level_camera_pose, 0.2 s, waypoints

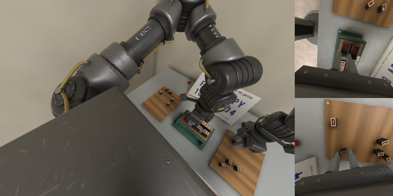R 433 515 113, 0 100 0, -44 0 -90, 26. L 213 445 189, 0 100 0, 72 0 70, 17. Base. Camera 550, 0 81 59, 100 0 0
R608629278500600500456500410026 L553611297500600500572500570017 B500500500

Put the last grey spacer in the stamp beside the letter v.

R608629278500600500455500410026 L554612297500600500572500570000
